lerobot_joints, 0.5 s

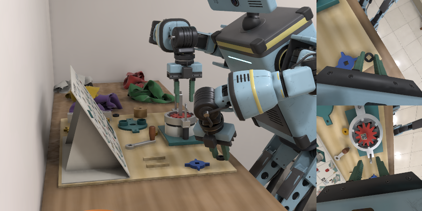R joints 132 0 -88 88 103 -92 7, 430 87 168, 0 0 -100, -99 14 0, 38. L joints 137 64 -122 101 123 -83 67, 414 333 49, -39 -31 -86, -62 79 0, 27. Torso joints 372. Base. Camera 1023 1486 536, -33 -91 -25, -94 34 -1
{"right_j1.pos": 132.4, "right_j2.pos": -0.5, "right_j3.pos": -88.0, "right_j4.pos": 88.0, "right_j5.pos": 102.7, "right_j6.pos": -92.3, "right_j7.pos": 7.2, "right_grip.pos": 35, "left_j1.pos": 136.9, "left_j2.pos": 63.9, "left_j3.pos": -121.7, "left_j4.pos": 101.2, "left_j5.pos": 123.4, "left_j6.pos": -83.5, "left_j7.pos": 66.5, "left_grip.pos": 24, "t1.pos": 371.8, "forward.pos": 0.0, "left.pos": 0.0, "turn_left.pos": 0.0}

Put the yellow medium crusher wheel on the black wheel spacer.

{"right_j1.pos": 138.3, "right_j2.pos": 3.4, "right_j3.pos": -89.0, "right_j4.pos": 75.8, "right_j5.pos": 102.9, "right_j6.pos": -102.3, "right_j7.pos": -33.6, "right_grip.pos": 78, "left_j1.pos": 144.5, "left_j2.pos": 52.8, "left_j3.pos": -118.2, "left_j4.pos": 106.0, "left_j5.pos": 132.2, "left_j6.pos": -84.0, "left_j7.pos": 78.3, "left_grip.pos": 1, "t1.pos": 370.3, "forward.pos": 0.0, "left.pos": 0.2, "turn_left.pos": 0.0}
